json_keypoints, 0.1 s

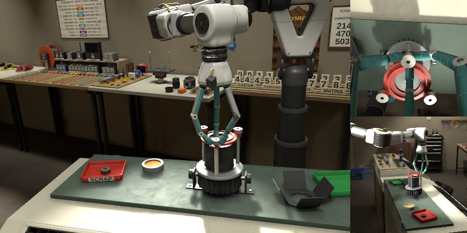R 603 -333 1036, -1 0 -100, -58 -81 0, 18, tips 0 -16 198, 14 7 199, -12 9 199. Base. Camera 1385 -335 1364, -94 -12 -32, -11 99 -5
{"arm": {"points": [603.9, -333.4, 1156.2, 614.4, -317.3, 1036.3, 592.1, -348.4, 1036.2], "thumb": [0.0, -16.1, 198.4], "index": [13.8, 7.3, 198.9], "middle": [-11.8, 9.0, 198.6]}, "base": [0.0, 0.0, 0.000]}

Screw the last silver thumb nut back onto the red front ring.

{"arm": {"points": [603.7, -331.9, 1157.7, 610.2, -322.0, 1037.7, 596.7, -341.0, 1037.7], "thumb": [0.0, -7.1, 195.5], "index": [2.1, 0.1, 194.3], "middle": [-2.6, -0.7, 194.1]}}
